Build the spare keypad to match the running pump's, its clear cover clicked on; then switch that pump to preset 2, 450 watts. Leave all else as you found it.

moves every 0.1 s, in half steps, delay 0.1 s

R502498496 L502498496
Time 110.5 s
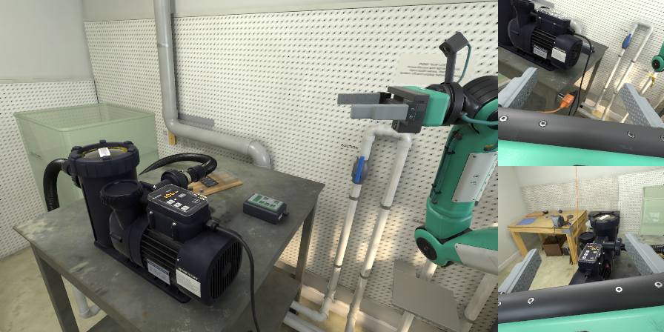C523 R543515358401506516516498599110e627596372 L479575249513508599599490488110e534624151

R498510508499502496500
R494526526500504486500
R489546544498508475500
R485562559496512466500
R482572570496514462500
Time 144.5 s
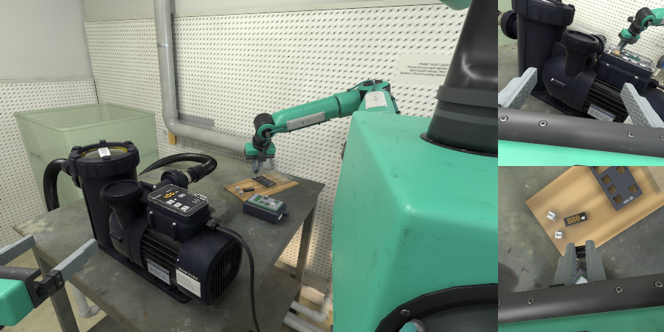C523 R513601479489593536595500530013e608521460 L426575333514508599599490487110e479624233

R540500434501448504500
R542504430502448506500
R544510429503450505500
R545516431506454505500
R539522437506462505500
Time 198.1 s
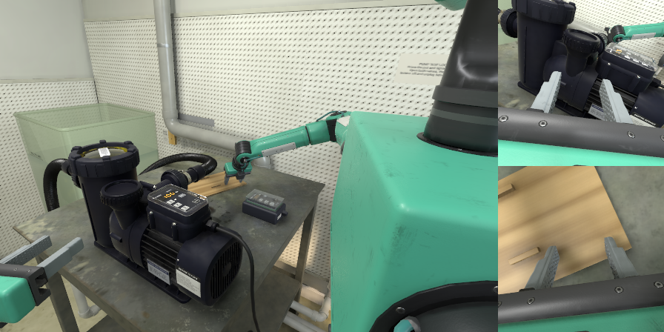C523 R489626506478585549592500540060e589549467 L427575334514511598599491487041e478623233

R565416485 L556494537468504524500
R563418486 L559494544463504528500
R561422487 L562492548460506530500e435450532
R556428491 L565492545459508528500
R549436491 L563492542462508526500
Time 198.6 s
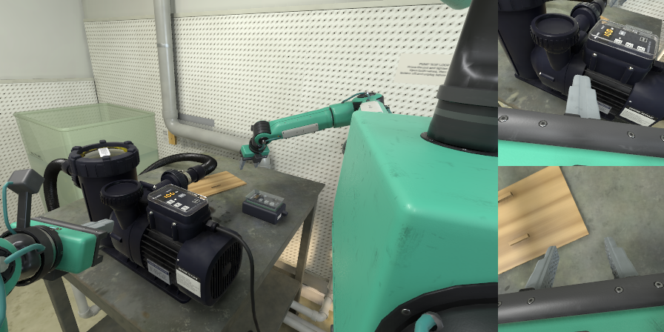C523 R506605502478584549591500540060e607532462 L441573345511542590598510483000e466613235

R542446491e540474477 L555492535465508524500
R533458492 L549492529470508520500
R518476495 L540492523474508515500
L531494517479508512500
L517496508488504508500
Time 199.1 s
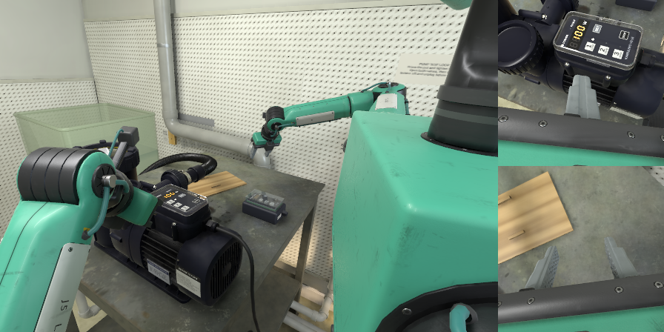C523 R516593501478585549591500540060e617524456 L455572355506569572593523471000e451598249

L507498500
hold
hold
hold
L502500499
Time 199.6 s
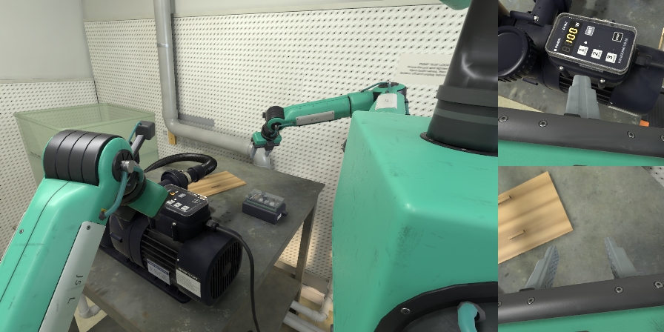C523 R516593500479585549591500540060e617524456 L457571356504573568592524468000e449595252

hold
hold
L502498496
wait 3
L505516504499498498500
L508532509
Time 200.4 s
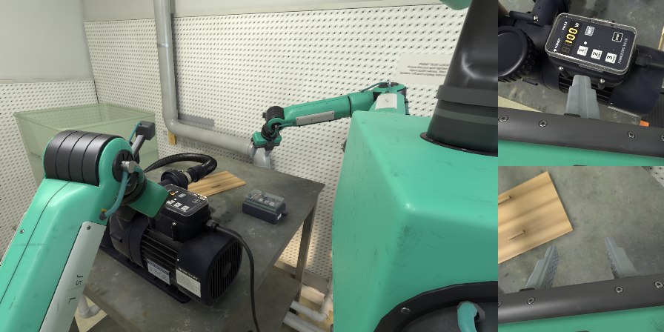C523 R516593501479585549591500540060e617524456 L457572356504573568592524469000e450595252

L511532512
L509522513
L511512512
L508504509
L505492504e502502513
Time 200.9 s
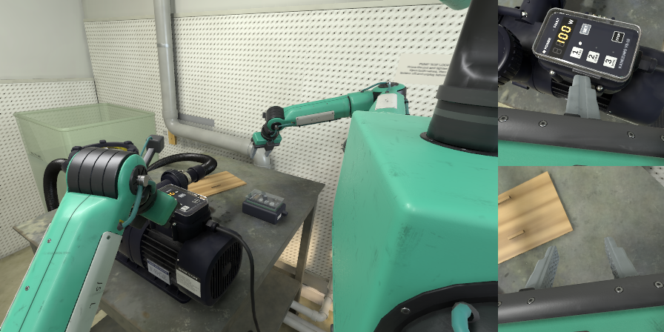C523 R516593501479585549591500540060e617524456 L459578360504573568592523469000e452598253

L503482501
L506478501
L508476504
L511478512
L514482520
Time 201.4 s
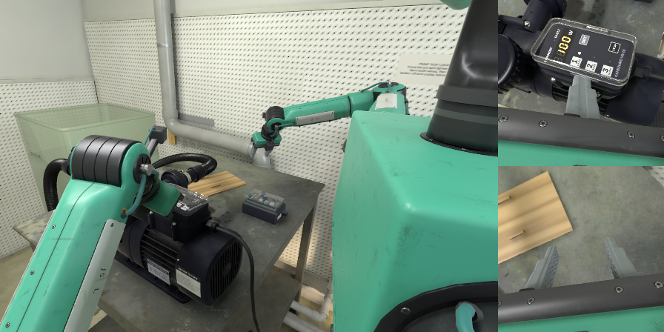C523 R516593501479585549591500540060e616524456 L460574362504573568592523469000e451597257

L518490526
L518496526
L514502517
L508508509
L504512502
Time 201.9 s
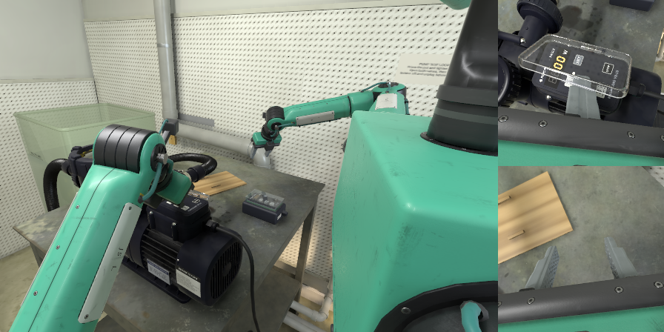C523 R516593501479585549591500540060e616524456 L464573368505573568592523469000e450595263

L502514496
hold
L502506496
L501498494
L499490491
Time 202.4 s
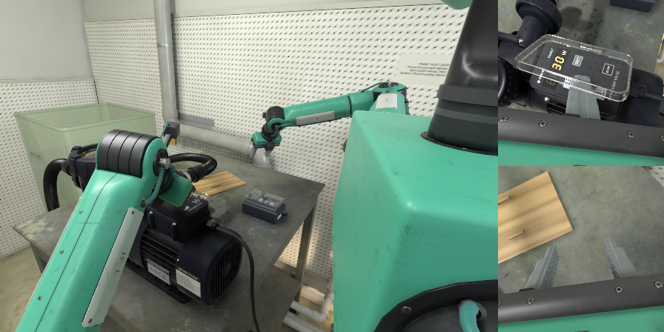C523 R516593501479585549591500540060e616524456 L464574369504573569592524469000e451596263

L491488480
L486492469
L485506467e505512475
L488516472
R502500499 L492518481
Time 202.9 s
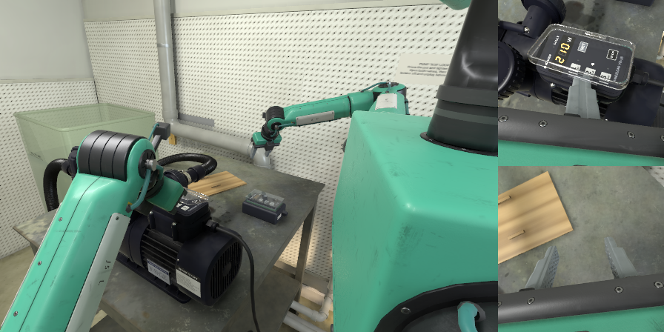C523 R516593500479585549591500540060e617524456 L461574363504573568592523469000e451596259

L494516487
L497512492
L501506494
L502502496
L502504496
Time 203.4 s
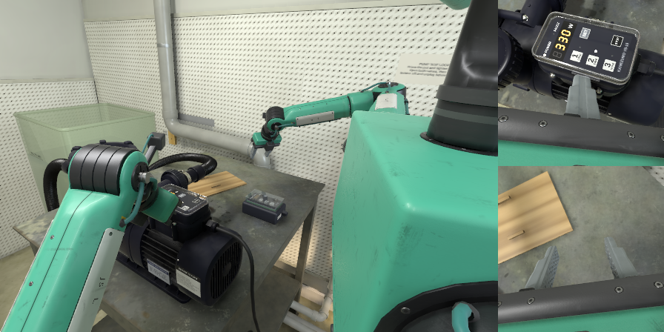C523 R516593501479585549591500540060e616524456 L460577361504573568592523469000e452598255

hold
L501502497
hold
L501502494
L501500494
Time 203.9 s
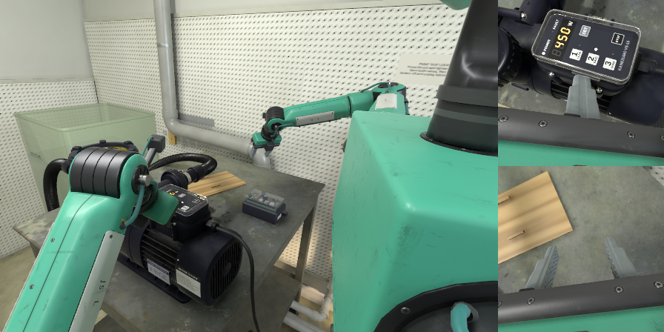C523 R516593501479585549591500540060e616524456 L459578361504573568592523469000e452599254

hold
hold
hold
hold
L502496496
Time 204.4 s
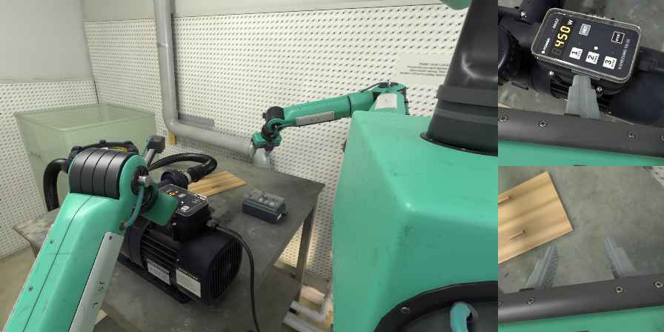C523 R516593501479585549591500540060e616524456 L459579360504573568592523469000e452599254

hold
hold
hold
R502496496500500500540 L489470473502500499540
R502496496500500500540 L482440452502500499540
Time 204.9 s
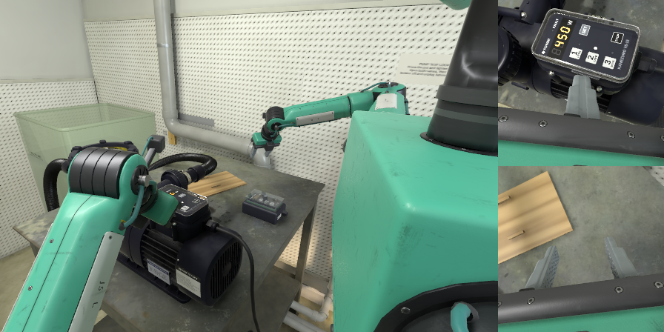C523 R516593501479585549591500540061e616524456 L459578360505573568592523469000e452599254

R501496497500500500539 L488416443500500500540
L503408447500500500540e470448501
L511410456500500500540e471448508
L514420464500500500540e469438497
L513432469498500501540e469430483
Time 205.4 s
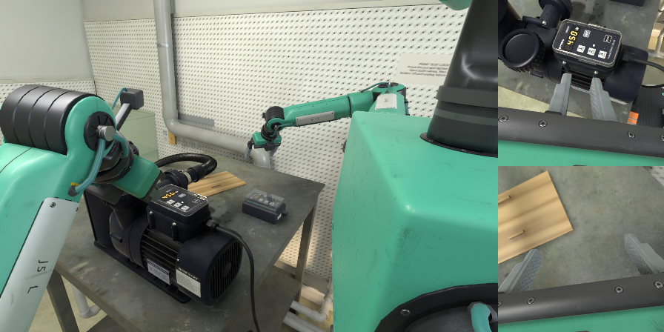C523 R516593501479585548591500540110e616524456 L458556347505573568592523469036e445588251

R502496496 L509446474500500500540e477444484
L506470484500500500540
L503490493500500500526
hold
hold
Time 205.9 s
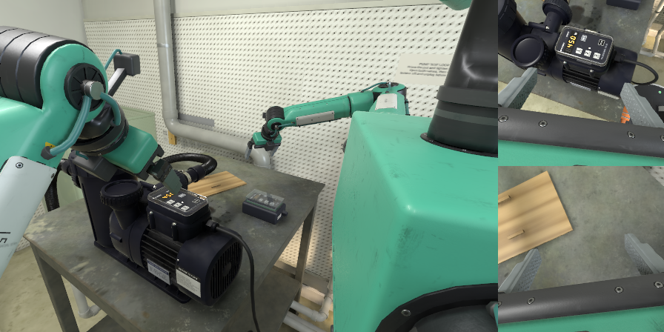C523 R516593501479585548591500540110e616524456 L459547343504573568592523470110e440576248

hold
hold
R501496494
R501496494
R502496496
hold
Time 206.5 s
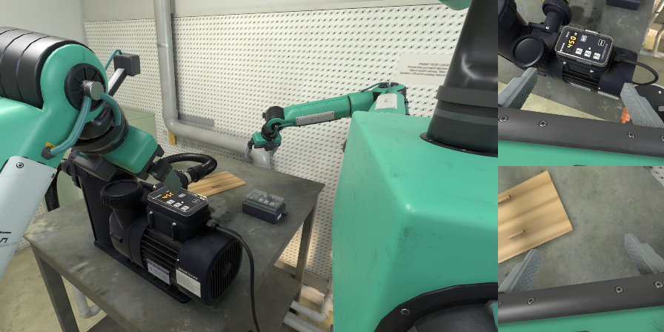C523 R516593500479585548591500540110e616524456 L459547343504573568592523470110e440577248

hold
hold
hold
hold
hold
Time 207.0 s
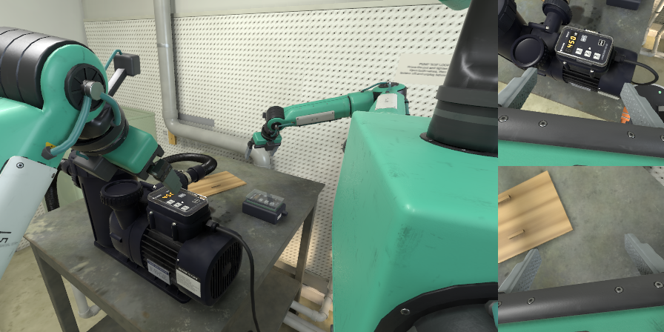C523 R516593500479585548591500540110e617524456 L459547343504573568592523470110e440577248

hold
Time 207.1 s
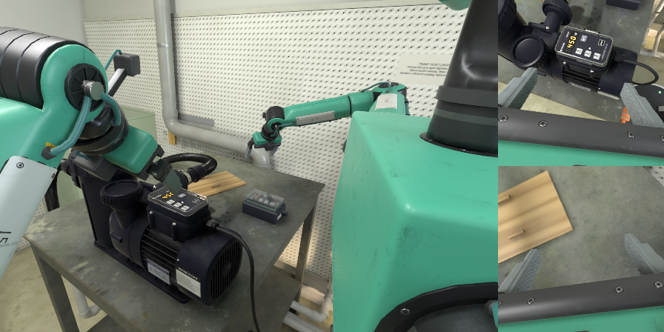C523 R516593500479585548591500540110e617524456 L459547343504573568592523470110e440577248

hold
hold
hold
hold
hold
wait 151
done
